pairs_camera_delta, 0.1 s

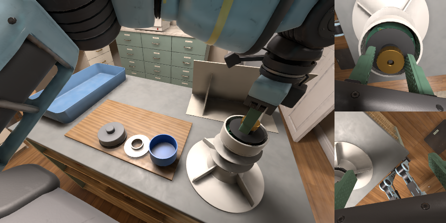R 425 73 167, 0 74 67, 54 56 -63, 110. L 196 25 318, -1 74 67, 69 -48 54, 45. Base. Head 23 42. Camera 473, 0 -74 -67

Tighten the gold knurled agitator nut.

R: position x=+0 y=+0 z=+0 | L: rotation rx=+0.0 ry=-2.6 rz=-2.3 grip=-14 | base forward=+0 left=+0 turn_left=+0.0
